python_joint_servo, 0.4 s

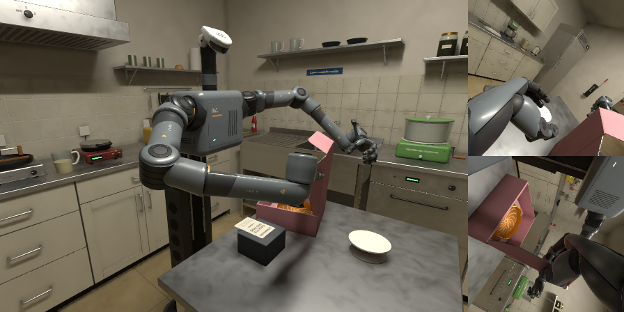R joints 44 58 -57 94 -33 59 10, 513 -12 243, 42 84 -35, -89 45 -1, 0, tips 17 39 123, 24 52 123, 6 53 125, -13 53 121. L joints 77 79 -120 75 31 70 129, 578 295 258, -31 -92 -26, -95 32 1, 48, tips 17 -14 124, 26 -79 125, 6 -79 125, -15 -79 121. Torso joints 771. Base. Camera 727 -779 512, -56 78 -26, 81 58 -1
right.servo_j([0.767, 1.015, -0.991, 1.633, -0.574, 1.036, 0.167])
right.gripper.move(0.000)
right.move_thumb(0.017, 0.039, 0.123)
right.move_index(0.024, 0.052, 0.123)
right.move_middle(0.006, 0.053, 0.125)
right.move_ring(-0.013, 0.053, 0.121)
left.servo_j([1.345, 1.379, -2.101, 1.310, 0.539, 1.216, 2.253])
left.gripper.move(0.048)
left.move_thumb(0.017, -0.014, 0.124)
left.move_index(0.026, -0.079, 0.125)
left.move_middle(0.006, -0.079, 0.125)
left.move_ring(-0.015, -0.079, 0.121)
torso.move(0.771)
base.move(0.000, 0.000, 0.000)

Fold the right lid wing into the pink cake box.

right.servo_j([0.607, 1.150, -0.956, 1.974, -0.671, 0.478, 0.351])
right.move_thumb(0.019, 0.057, 0.117)
right.move_index(0.023, 0.046, 0.121)
right.move_middle(0.006, 0.045, 0.121)
right.move_ring(-0.013, 0.049, 0.119)
left.servo_j([1.344, 1.378, -2.102, 1.305, 0.539, 1.219, 2.254])
left.gripper.move(0.047)
left.move_thumb(0.016, -0.014, 0.124)
left.move_ring(-0.016, -0.079, 0.121)
